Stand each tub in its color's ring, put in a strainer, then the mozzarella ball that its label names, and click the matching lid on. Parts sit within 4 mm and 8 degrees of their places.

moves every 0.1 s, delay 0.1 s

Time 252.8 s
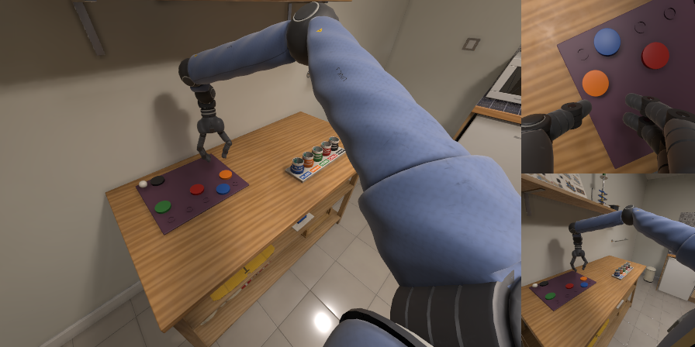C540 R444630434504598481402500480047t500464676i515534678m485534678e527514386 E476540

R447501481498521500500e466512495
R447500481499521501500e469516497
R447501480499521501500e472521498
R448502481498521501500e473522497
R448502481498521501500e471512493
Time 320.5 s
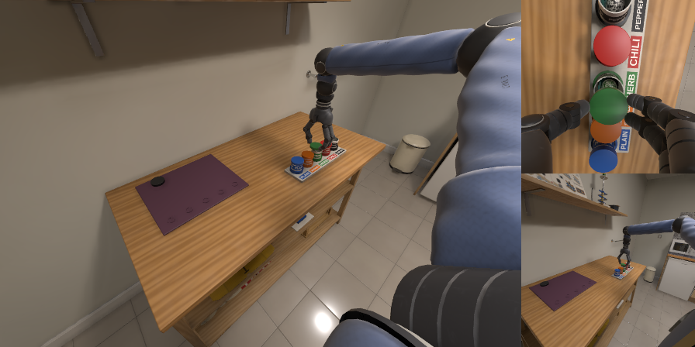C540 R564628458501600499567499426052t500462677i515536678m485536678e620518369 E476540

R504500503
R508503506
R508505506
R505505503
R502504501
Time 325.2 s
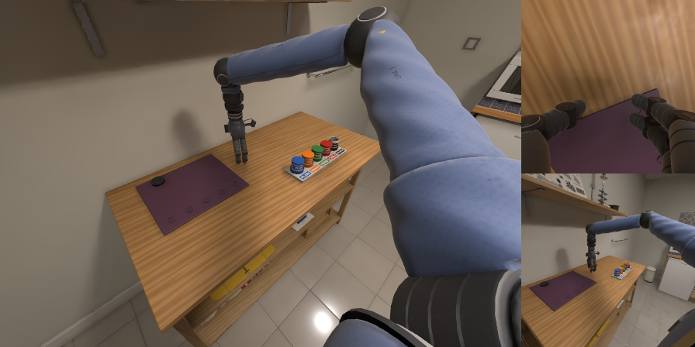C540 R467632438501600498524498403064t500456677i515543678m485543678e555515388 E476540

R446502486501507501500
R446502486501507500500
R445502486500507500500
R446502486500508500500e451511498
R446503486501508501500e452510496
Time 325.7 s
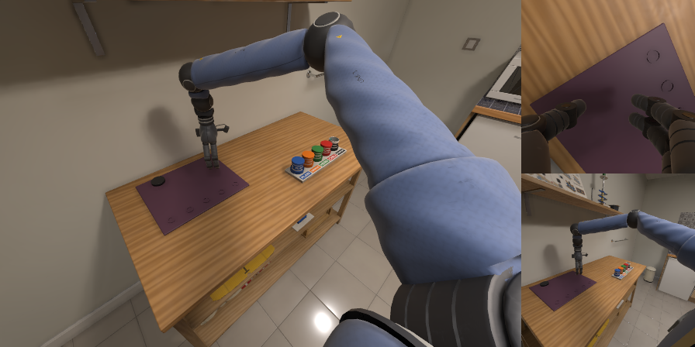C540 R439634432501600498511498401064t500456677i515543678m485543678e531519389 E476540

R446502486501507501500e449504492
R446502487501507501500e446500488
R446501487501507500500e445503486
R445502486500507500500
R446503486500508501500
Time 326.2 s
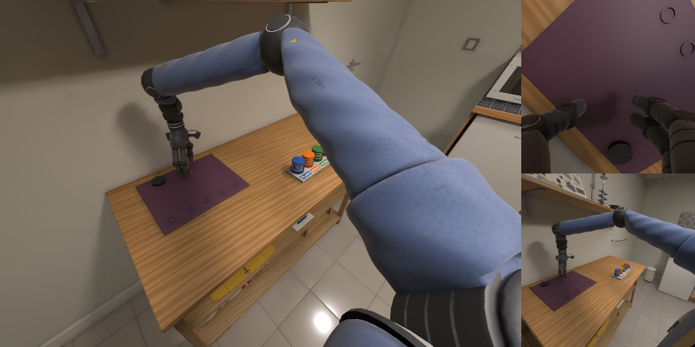C540 R414636426500600498499498400064t500456677i515543678m485543678e510519384 E476540

R446505486501508501500
R450506487501507500500
R453508487501506500500
R464511490501505500500
R478512494501503501500
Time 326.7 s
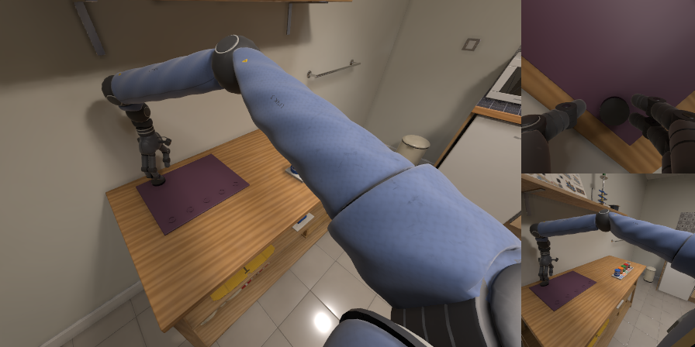C540 R385640419501600498485498401064t500456677i515543678m485543678e480529373 E476540

R490510496
R497504498
hold
hold
hold
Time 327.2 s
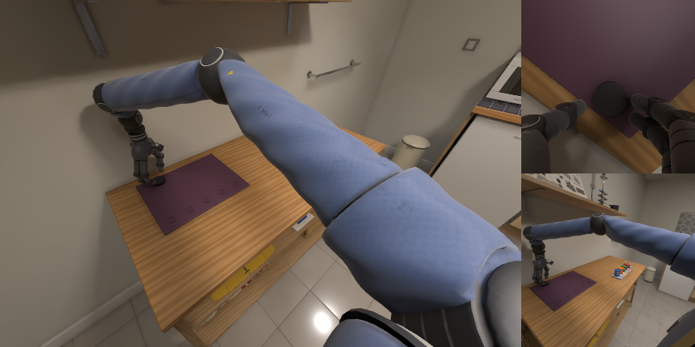C540 R381643418500600499483499401064t500456677i515543678m485543678e478532373 E476540

hold
hold
R501499499
hold
R501499498
hold
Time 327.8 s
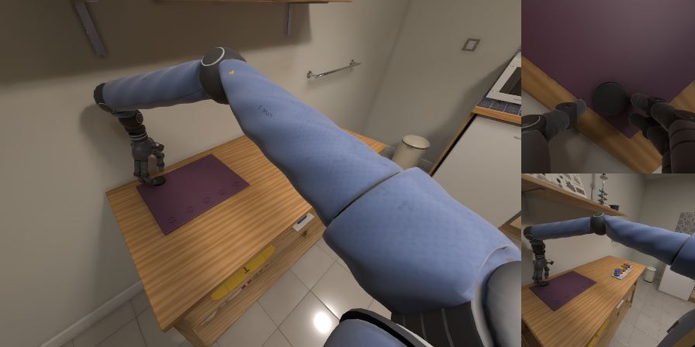C540 R381643418500600499483499401064t500456677i515543678m485543678e478532373 E476540

hold
R502504498
R504508498
R504511498
R502510499
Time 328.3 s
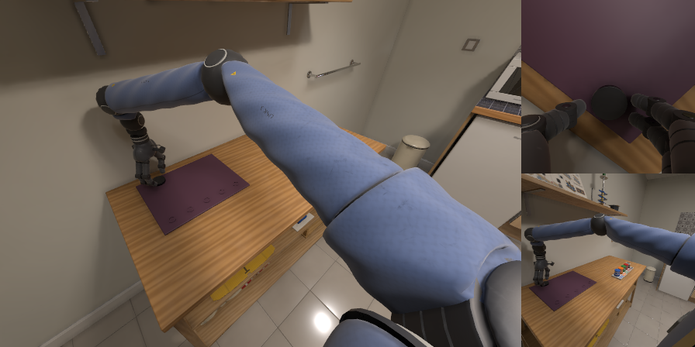C540 R382646418500600499483499401064t500456677i515543678m485543678e479533374 E476540

R500508498
R500505499
hold
R500502499
Rt500499500
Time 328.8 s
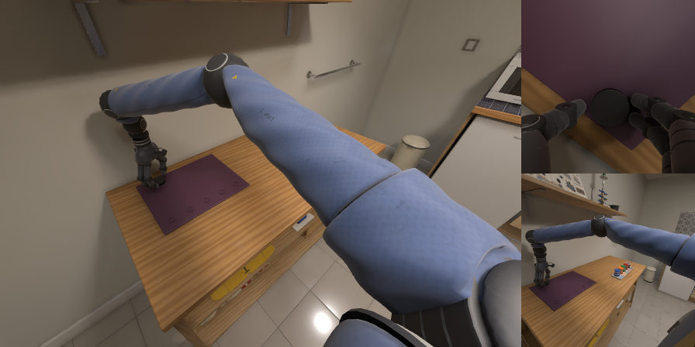C540 R382649418499600499483499401064t500456677i515543678m485543678e479535375 E476540

hold
hold
Ri500500499
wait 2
R500501498t500504500i500496500m500496500
R500500498t500512500i500489501m500488500
Ri500489501
Rt500502500i500499500m500498500
Rt500502499i500500499m500500499
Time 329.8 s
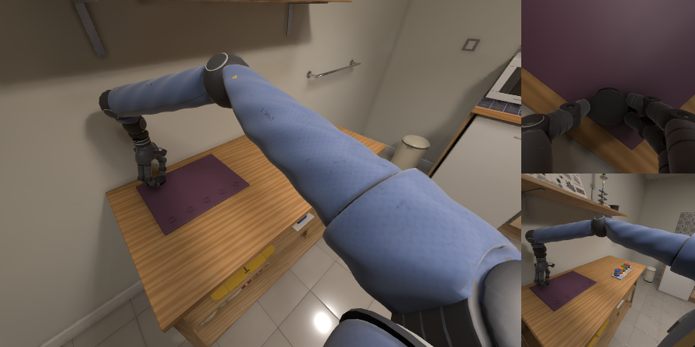C540 R382649418499600499483499401052t500461677i515537678m485537678e479535374 E476540

hold
Rt500504500i500497500m500497500
Rm500496500
R500499499
R500498499e494502497
R500497499e495500497
R500495498
R500491498
R500488499
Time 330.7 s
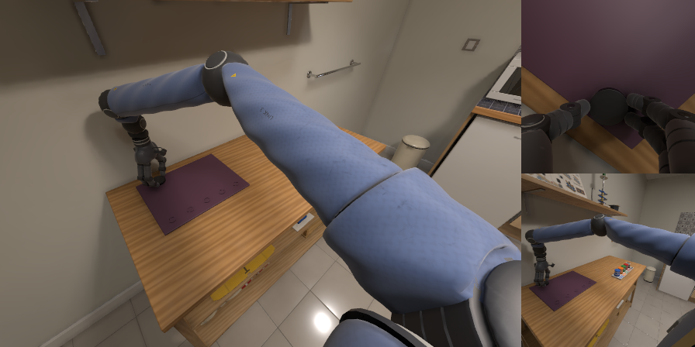C540 R382648418500600499483499401052t500462677i515536678m485536678e479534374 E476540

R500483499
R500480499
R500485498
R500493498
hold
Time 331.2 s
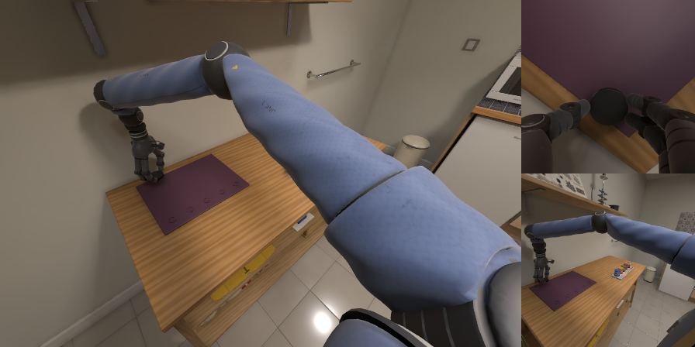C540 R382641418499600499483499401052t500462677i515536678m485536678e480529374 E476540

hold
R506492500
R515485503500498500500
R529483508500496500500
R541486511500495500500
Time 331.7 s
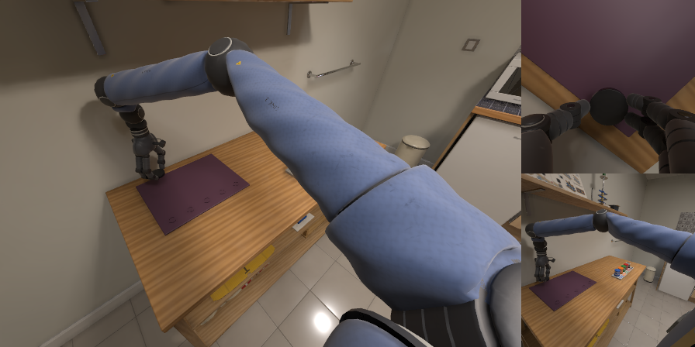C540 R387637419499600499485499401052t500462677i515536678m485536678e487525376 E476540

R548490514500494500500e540488516
R551494515499494499500e541489514
R552495515499494499500e542491513
R551495515500494500500e542492512
R552496515500493500500
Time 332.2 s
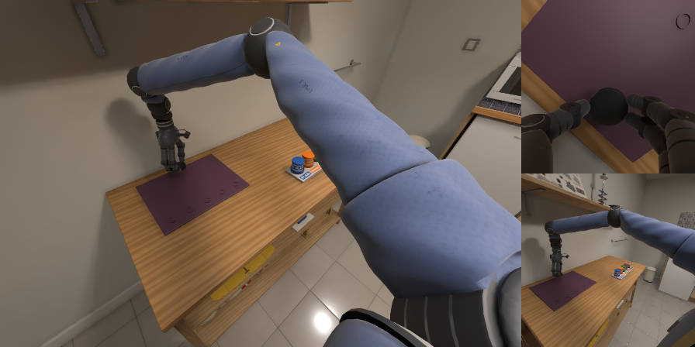C540 R409634426500600499494499400052t500462677i515536678m485536678e506519383 E476540

R552495515499493499500
R552496515499494499500
R551495514500494499500
R551495515500494500500
R551495515500494500500e538494502
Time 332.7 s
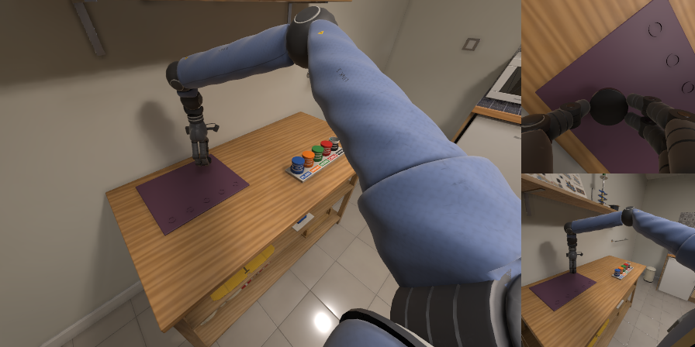C540 R437632435500600499507499400051t500462677i515536678m485536678e530515387 E476540

R552496514500494499500
R551495514500493499500
R551495515500493500500
R552495516500494500500
R551495514500494499500e531496497
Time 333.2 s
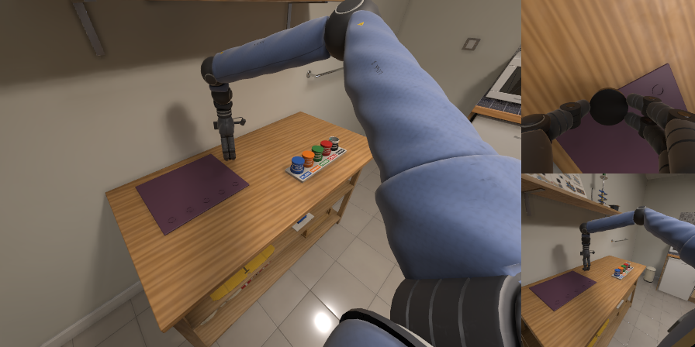C540 R464630443500600499519499402051t500462677i515536678m485536678e553511387 E476540

R551495514500494499500e529495496
R551495514500494499500e530498496
R552495515500494499500e530501496
R552495515500494499500e529500495
R552495515500494500500e527499494
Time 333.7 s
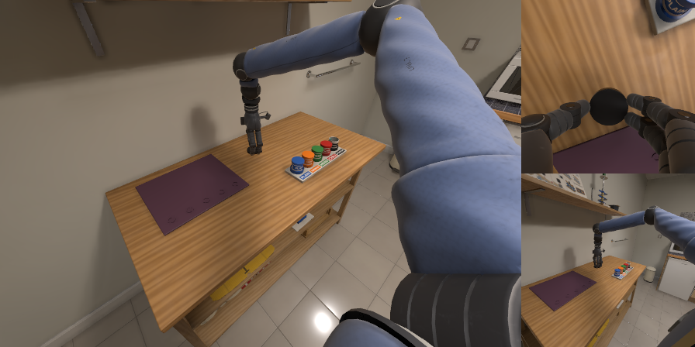C540 R494629453500600499531499405051t500462677i515536678m485536678e574508384 E476540

R551494515500494500500
R551495514500493499500e527508496
R552495515500493499500e529514497
R552496514500494499500e526511496
R551496514500494499500e521506495
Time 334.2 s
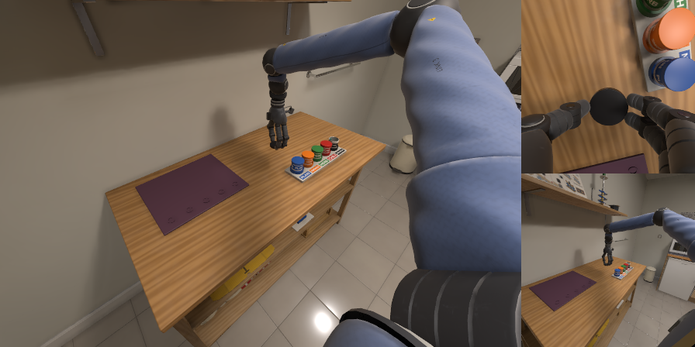C540 R519627460500600499541499409051t500462677i515536678m485536678e587510381 E476540

R551494514500494499500e518502494
R552494514500494500500e516502495
R551495514500494500500
R551495515501493499500
R551495515501493499500e513510498
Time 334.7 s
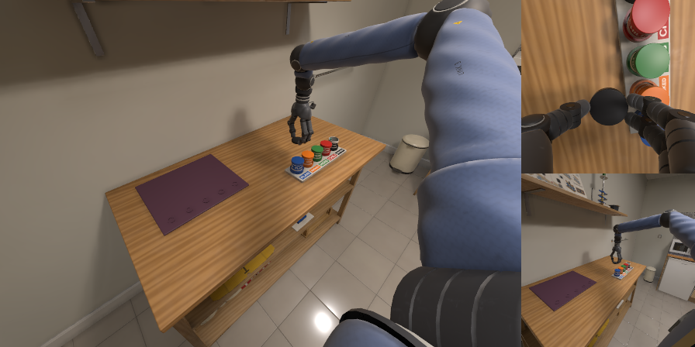C540 R549625469500600498552498415051t500462677i515536678m485536678e600511377 E476540

R551494515500494499500e512516500
R553495514500494499500e509514501
R551496514500494499500e503508501
R550497513500494500500e500507502
R546500513501494499500
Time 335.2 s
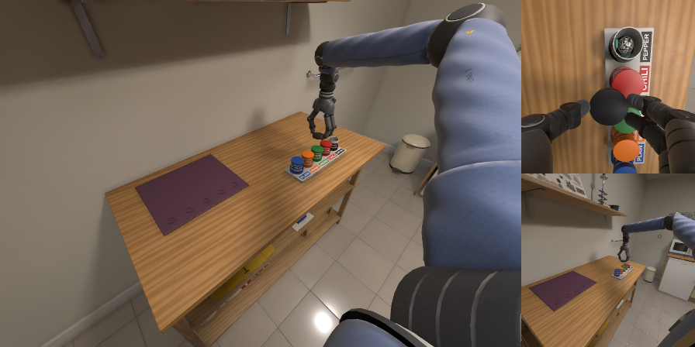C540 R573624477500600498561498421051t500462677i515536678m485536678e606514375 E476540

R541504511501495499500
R528508507500497499500e499521506
R516510503500498499500
R506506500
R500500499
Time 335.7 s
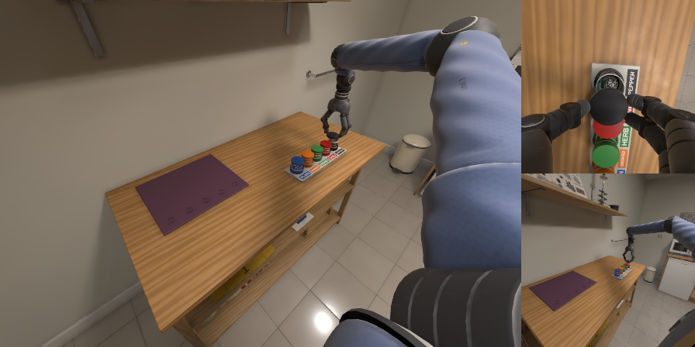C540 R592628483501600498567498426051t500462677i515536678m485536678e607520376 E476540

hold
hold
hold
hold
R498498498
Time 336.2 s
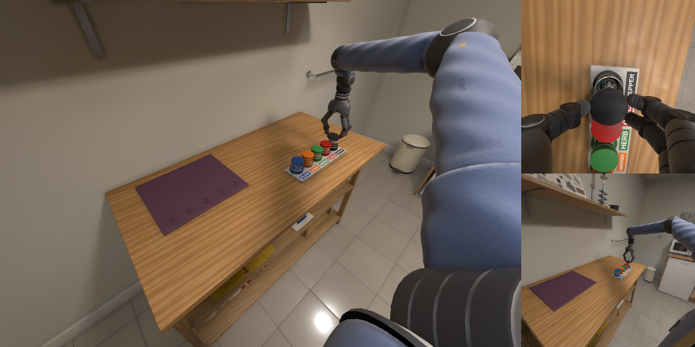C540 R592628483501600499567498426051t500462677i515536678m485536678e607520376 E476540

hold
hold
hold
R504500503
R509503506
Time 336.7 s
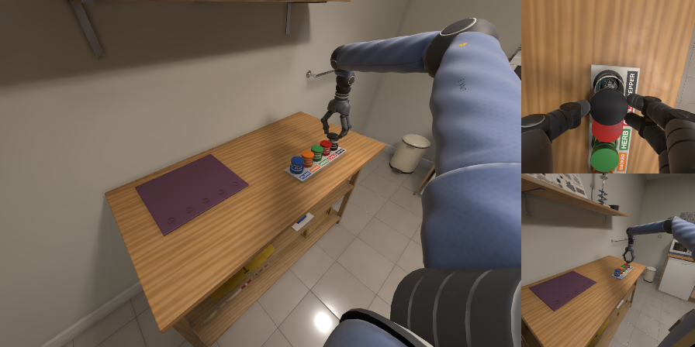C540 R592628483501600499567498426051t500462677i515536678m485536678e607520377 E476540

R509505506
R506505503
R503504500
R501503498
R500503498
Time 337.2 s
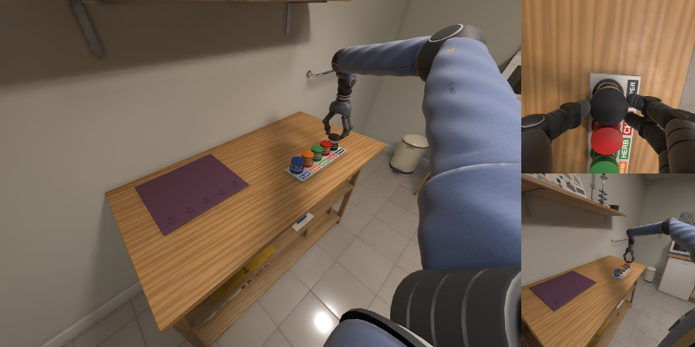C540 R595631486501600498567498426051t500462677i515536678m485536678e605522378 E476540

R500503498
R499503498
R499503498
hold
R500499498
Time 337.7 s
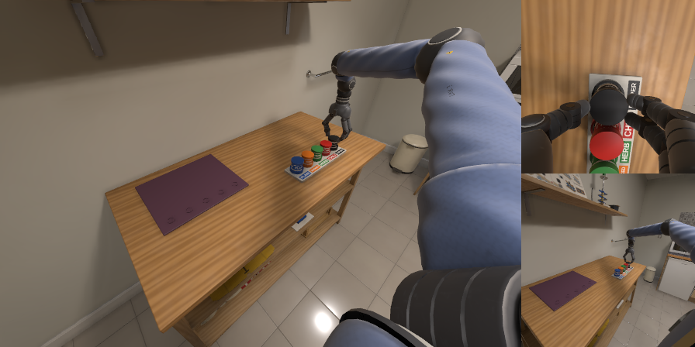C540 R595634486501600499567498426051t500462677i515536678m485536678e605524378 E476540

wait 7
Rt500502500i500499500m500499500
Rt500499500i500499500m500499500
R500497498t500498500i500502500m500502500
Rt500497500i500503500m500503500
Rt500496500i500505500m500505500
Rt500495500i500506500m500505500
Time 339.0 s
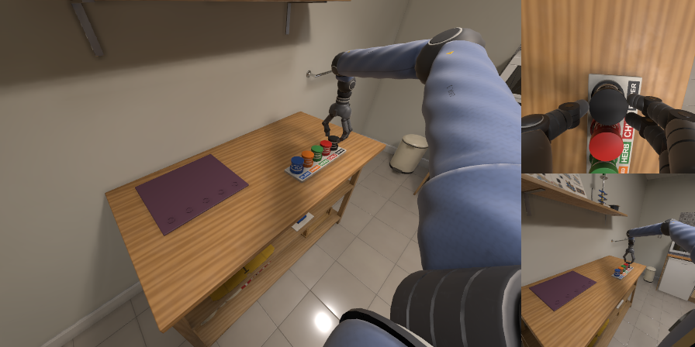C540 R595634486501600499567498426056t500459677i515538678m485538678e605524378 E476540

Ri500504500
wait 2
R499498498
R499497498
R499494498
R500491498
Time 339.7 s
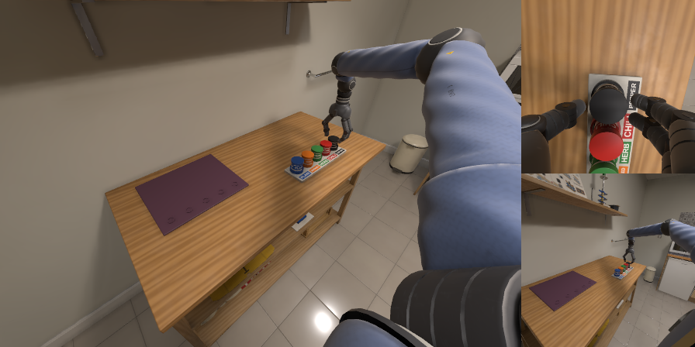C540 R595634486501600499567498426065t500455677i515543678m485542678e605524378 E476540

R500489498
R499491498
R499494498
hold
hold
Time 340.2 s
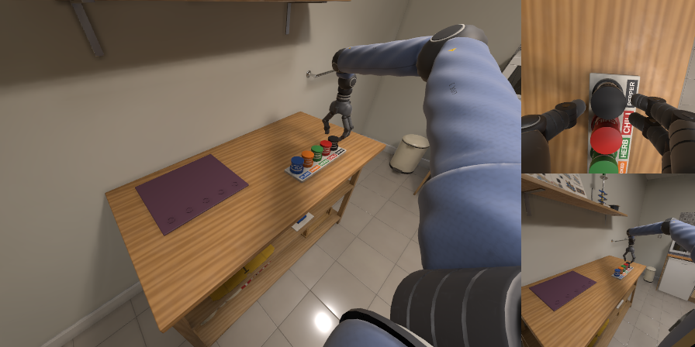C540 R595631486501600499567498426065t500455677i515543678m485542678e605522378 E476540

hold
R500494498501500501500t500509500i500491500m500491500
R500491498t500513500i500488500m500488500
R500492498501500501500t500513500i500487500m500488500
Rt500513499i500487499m500487499
Rt500514500i500487500m500487500
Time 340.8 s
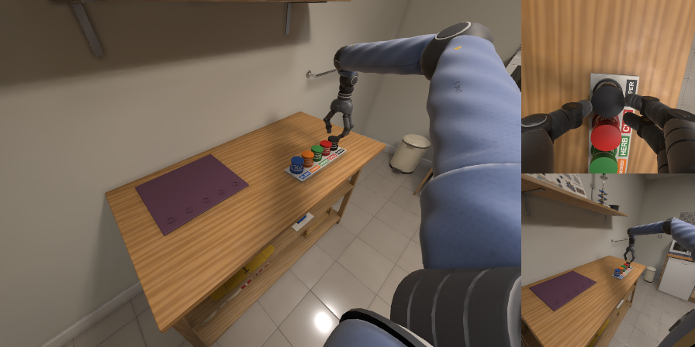C540 R595629486500600500567500426043t500466677i515532678m485532678e607521377 E476540

Rt500513500i500487500m500488500
Rt500503499i500498499m500498499
Rt500510496i500492497m500492497
Rt500503499i500498499m500498499
R500501498t500509498i500493499m500494499
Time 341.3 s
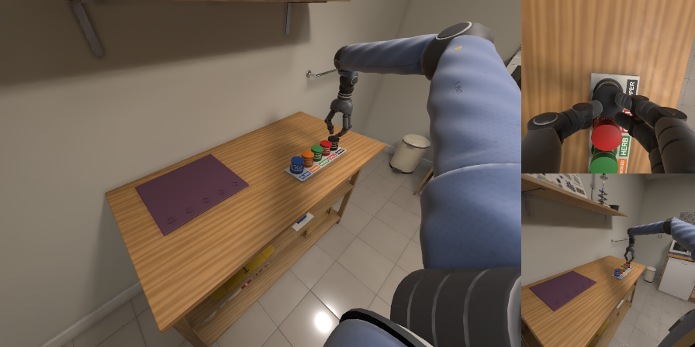C540 R595629486500600500567500426015t500481676i515519677m485519677e607521377 E476540

R500505498t500512495i500490497m500491497
R500507498t500514494i500489496m500489496
R499507498t500495503i500504502m500504502
Rt500488506i500507504m500506504
hold
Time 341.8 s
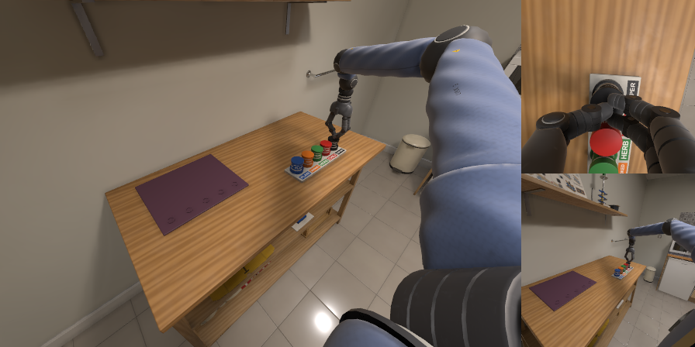C540 R595632486500600500567500426000t500491674i515511676m485512676e607523377 E476540

hold
Rt500497501
R500503498t500497501
R500510498
R500516498e497519506
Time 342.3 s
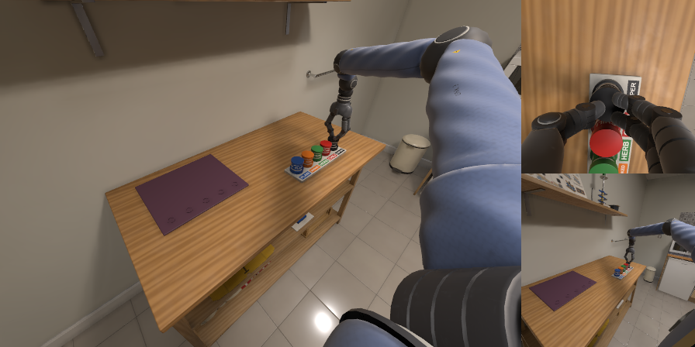C540 R595632486500600500567500426008t500484676i515515678m485515678e607523377 E476540

R500519499t500497501i500501500e497521506
R500521499e496519506
Rt500496502e496515505
Rt500499500i500499500m500499500
Rt500502500i500497500m500497500
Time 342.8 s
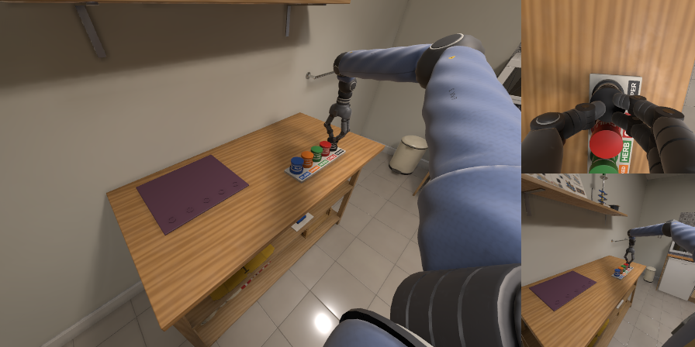C540 R596633488500600501567501426009t500485675i515516677m485517677e607527380 E476540

R500513498t500506499i500494499m500494499
R500500498t500510497i500491498m500491498
R497491494t500511496i500490497m500490497
R491485487t500507497i500494498m500495498
R482482479t500490504i500507503m500506503
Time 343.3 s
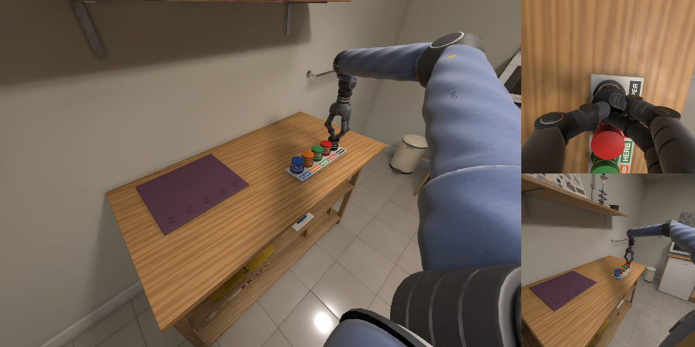C540 R595633486500600499567500426000t500493672i515509675m485509675e608525378 E476540

R475488473t500489505
R473497474
R476505479
R484508486
R493509492
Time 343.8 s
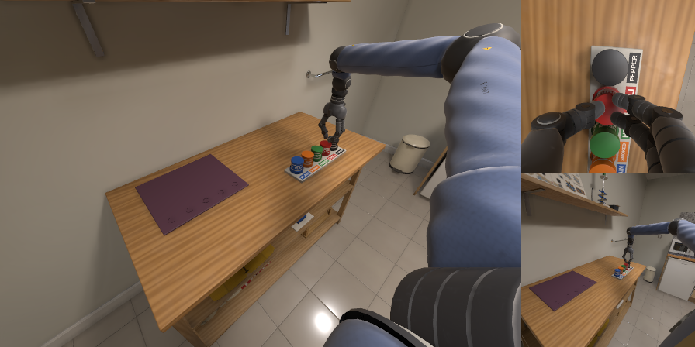C540 R583629475500600501567500426009t500484677i515515678m485515678e617522372 E476540

R498505497
hold
hold
R500500498
R500501498
R500507498
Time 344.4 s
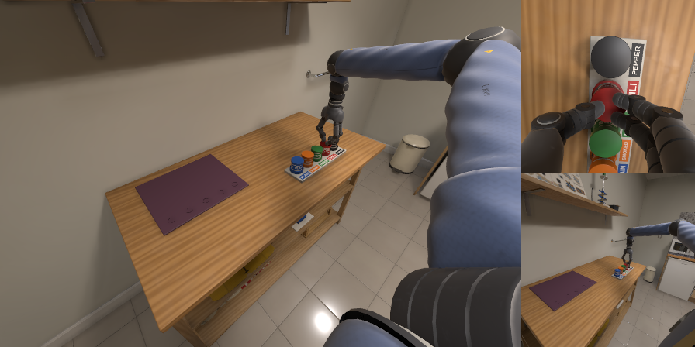C540 R582632473500600500567500426009t500484676i515515678m485515678e618523372 E476540

R500513498
R500517498
R500520498t500498501
R501521498m500501501
R501521498t500502500i500498500m500498500
